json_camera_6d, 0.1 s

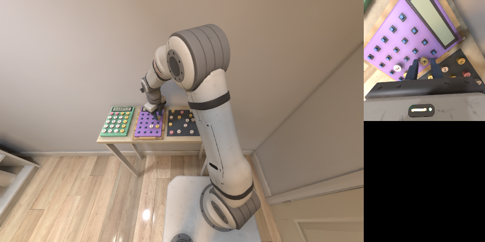R -136 -29 755, 0 61 79, 60 -63 49, 29. Camera 628, 0 -61 -79
{"arm": {"position": [-0.136, -0.029, 0.755], "rotation": [-0.802, -0.475, 0.363, 0.598, -0.634, 0.491], "gripper": 0.029}}

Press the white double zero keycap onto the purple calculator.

{"arm": {"position": [-0.125, -0.039, 0.742], "rotation": [-0.807, -0.469, 0.359, 0.591, -0.638, 0.494], "gripper": 0.029}}
